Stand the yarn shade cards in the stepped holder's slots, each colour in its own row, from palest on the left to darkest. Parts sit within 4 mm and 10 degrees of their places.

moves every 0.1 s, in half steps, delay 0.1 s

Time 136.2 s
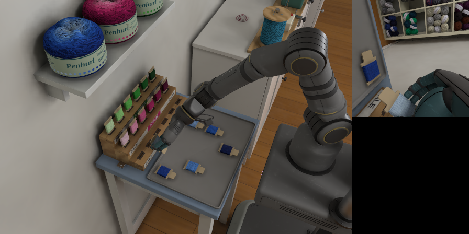C547 R485706411439575526458497409031t513517604i518560605m504561605e572613402

R464506488522498543500t501510499i500494499m500497500
R463512495522498543500t501511498i500493498m500496499
R464518502522498543500
R466524505522500543500t501512498i499492499e439550472
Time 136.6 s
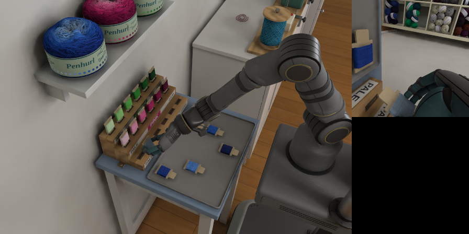C547 R478707409423555533460498408030t513518604i518560605m504561605e565617399

R471526509522500543500i499493499
R478524510519500538500
R485520510515500531500i500492498m500496499
Rt500510498i500493498
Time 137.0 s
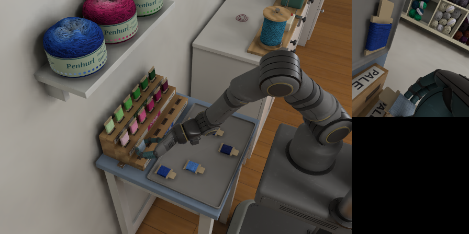C547 R473710410413531538460500408030t513518604i518560605m503560605e556626396

R497506504505500509500t500509498i500494499m500497499
Rt500508498i500495499
hold
hold
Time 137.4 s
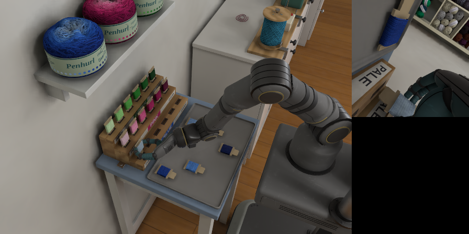C547 R472711411411525538460500408030t513517604i518560605m503560605e554628395

Rt500510498i500494499
R500500500t500511498i500493499
R500504500499502503500
R497508499500502504500t501511498m500496499
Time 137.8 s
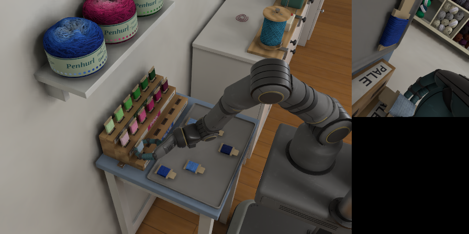C547 R472711410411525539460500408030t512517604i518560605m503561605e554628395

R498508501
R500506500
R501506502
R501506502
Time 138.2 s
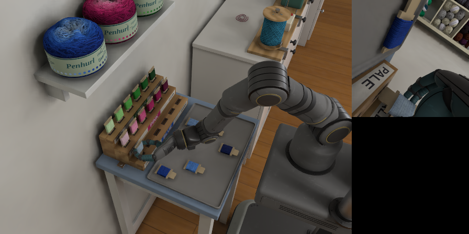C547 R472712410411523539460500409030t512517604i518560605m503560605e553629395

R501508502
hold
R500504500
hold
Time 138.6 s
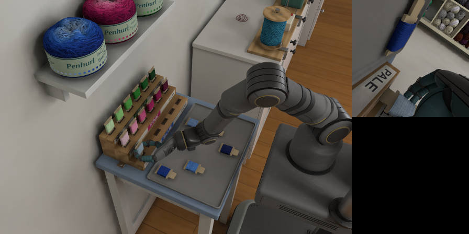C547 R472713410411523539460500409030t512517604i518560605m503560605e552630395

hold
R501500502
hold
hold
R501508502t502510499i499494499m500497500
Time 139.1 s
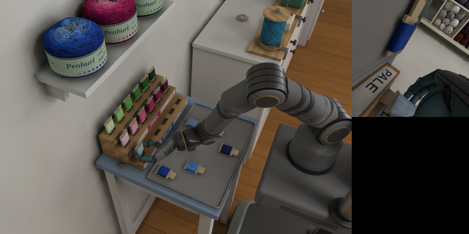C547 R472714410411523539460500409030t512517604i518560605m503560605e552630395

R501514502t501507499i499496499m500498500
R501514502t500502500i500498500m500499500
R500510500t500499500i501500500m500500499
Rt500499500i501501500m500501500
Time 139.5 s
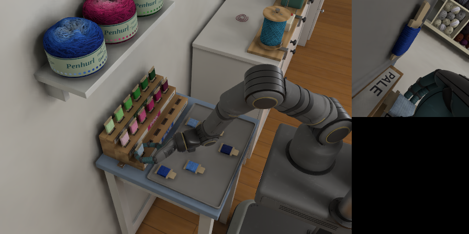C547 R472716410411523539460500409031t513516604i518560606m503561606e551632395

R501500502499500498500t500499500i500502500m500502500
R507496501497500495500t500498500i500503500m500503500
R517492497493500488500t500497500i500503500m500504500
R535488492489498476500t500498500i500504500
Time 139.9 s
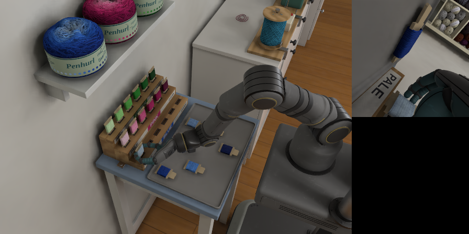C547 R473716410411525539460500409036t512515605i518563606m503563605e552631395

R551482492483498466500
R561482503482498460500t500498500i499503500m500502500
R564482517480496456500
R563486531480496456500
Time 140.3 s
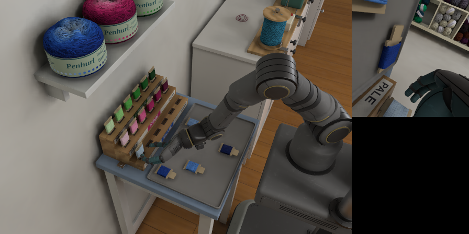C547 R481714409418545535461499408041t512512605i518566606m503566605e561621398

R560488542479496454500
R553492551480496456500
R550496557480496456500
R546498562482498455500
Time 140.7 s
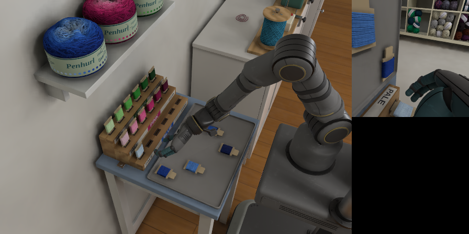C547 R490713414429565527462498407043t512511605i518567606m503567605e567615403

R544498563481498453500
R542500564481500453500
R540502565481500453500
R539504566481502453500
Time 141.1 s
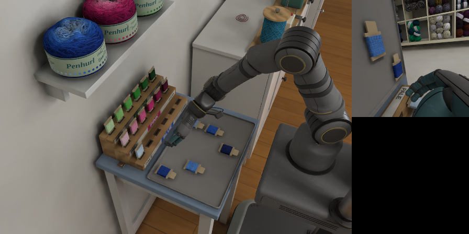C547 R498713424448583518463497407043t512511605i518567606m503567605e569614407

R537506566481502453500
R537508566481504453500e458536519
R535508567480504456500
R532510567480504456500
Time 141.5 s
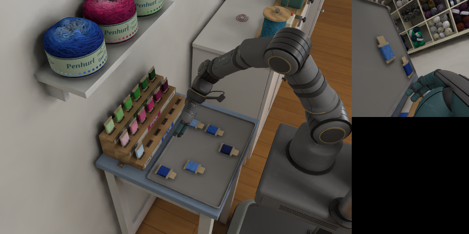C547 R506715436474596507461497408043t512511605i518567606m503567605e562620412

R530512566480504456500
R528518567480502456500
R526522563480502456500
R522526552482502464500
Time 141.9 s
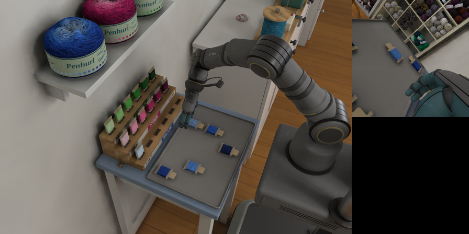C547 R511717445496600498459496409043t512511605i518567606m503567605e556627417

R516526537486502471500
R509518520
R505510509495500491500
hold
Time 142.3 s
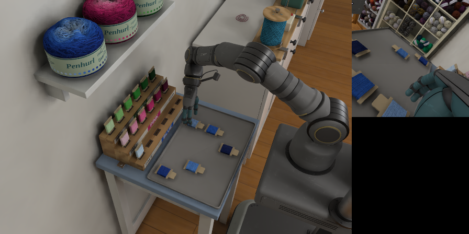C547 R514721452515598489457496410043t512511605i518567606m503567605e551637424

hold
hold
R499512498501500502500
R498526497t500504500i500497500m500497500
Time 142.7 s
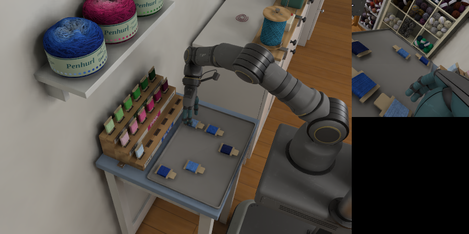C547 R515721452516598488457496410043t512511605i518567606m503567605e551638425

R498534497t500506500i500495500m500495500
R499534498i500495500m500495500
R498522501t500505500i500494500m500495500
Rt500501500i500498500m500499500
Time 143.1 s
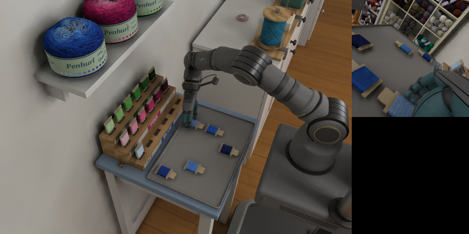C547 R514726451515598488457496410033t512516605i518562606m503562605e550640425

Rt501507499i500495499m500498500
R501504502501500502500t501514497i500492498m500496499
R500496500504500507500t501517496i500490497m500495498
R500486496507500512500
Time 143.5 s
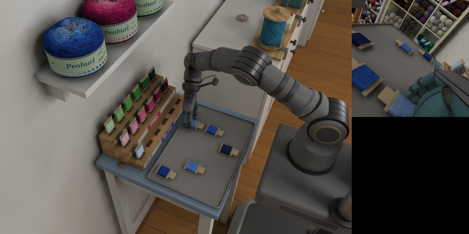C547 R514727451515598489457496410030t513518604i518560605m504561605e549641425

R497464486513500523500t500513497i500491498m500495499
R491446475516500532500t500511498i500492499
R482440464520500539500
R476444456519500542500t501511498m500496499
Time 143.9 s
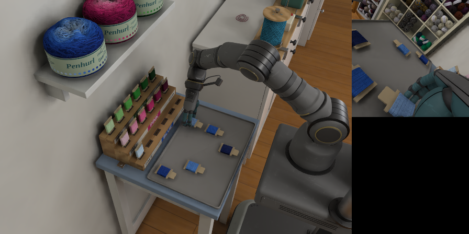C547 R512720448498600498458497409030t512518604i518560605m503561605e555630419

R470450450519500542500t501511498i499493498
R467456449519500542500t501510498i499494498
R465462449520498544500t501509499i499494499
R463466450520498544500m500497499
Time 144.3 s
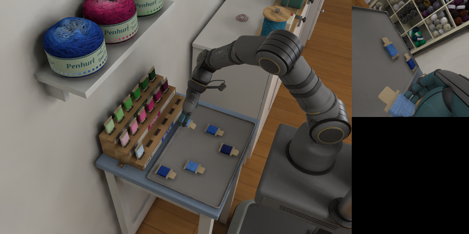C547 R506712440473596509459497409030t513518604i517560605m503561605e564619412

R463472450521500541500t501509498i500494499
R463474450521500541500
R461480451519500542500
R460484453520500544500t500508499i500495499m500498500
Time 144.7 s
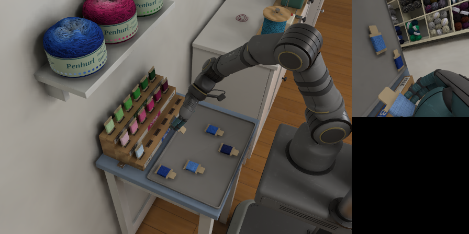C547 R500708433453587518460498409030t513517604i518560605m503561605e570614409

R458488457520500544500t500510499m500497500
R457492460522500543500t501510498i500494499
R455498463521500541500t501510498m500497499
R453504469521500541500t501509498i500495499
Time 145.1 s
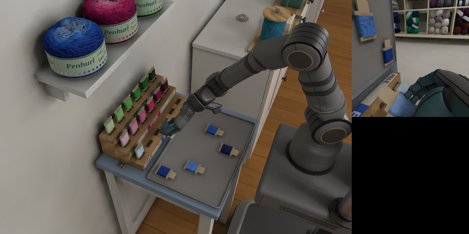C547 R491705425432567528460498408030t513518604i518560605m503561605e573613407

R452510476520500544500t500508499
R453518485520500544500e442538482
R454524496520502544500t500509498i500494499
R458530503522502543500t501510498
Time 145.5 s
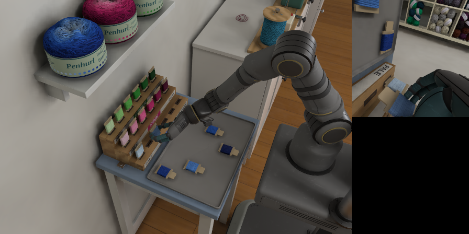C547 R484707422419548534461499408030t512517605i518560605m503561605e567616405

R470526508519502538500t501511497i500493498
R482522508514500529500t501511498m500496499
R492512507508500518500t501509498i499494499m500497499
R497506504
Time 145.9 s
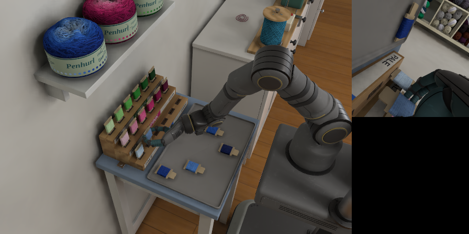C547 R478710423412528538460500408030t513518604i518560605m503561605e557625404

Rt501510498
Ri500493499
hold
hold
